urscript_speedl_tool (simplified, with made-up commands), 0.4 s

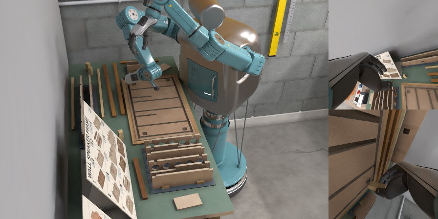R -155 1142 1759, -5 47 88, -97 20 -15, 16, tips 15 31 124, 21 61 126, 5 63 126. L -95 793 1434, 0 100 0, 71 0 71, 32, tips 15 -23 125, 21 -70 125, 4 -70 125. Base. Camera 1197, 0 61 79, 100 -1 0

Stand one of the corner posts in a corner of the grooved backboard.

right: speedl(in_tool([0.017, 0.006, 0.003, -0.08, -0.01, 0.03]), a=5)
right: rq_move(252)
right: set_thumb([0.000, 0.000, 0.000])
right: set_index([0.000, 0.000, 0.000])
right: set_middle([0.000, 0.000, 0.000])
left: speedl(in_tool([0.000, 0.000, 0.000, 0.00, 0.00, 0.00]), a=5)
left: rq_move(172)
left: set_thumb([0.000, 0.000, 0.000])
left: set_index([0.000, 0.000, 0.000])
left: set_middle([0.000, 0.000, 0.000])
set_base([0.000, 0.000, 0.000])
